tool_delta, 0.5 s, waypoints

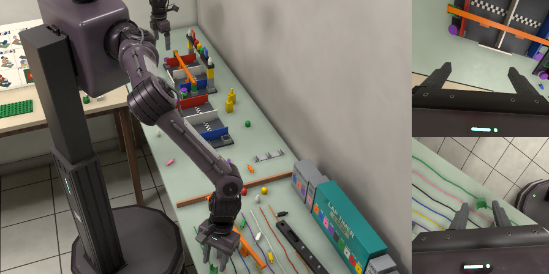R -6 1091 742, -14 97 -20, -85 -1 53, 44. L -232 989 1878, 0 100 0, 51 0 -86, 110. Base. Camera 1963, -2 64 77, 100 3 0

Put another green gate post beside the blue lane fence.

R491501535500500500500 L500500500500500500500 B500500500
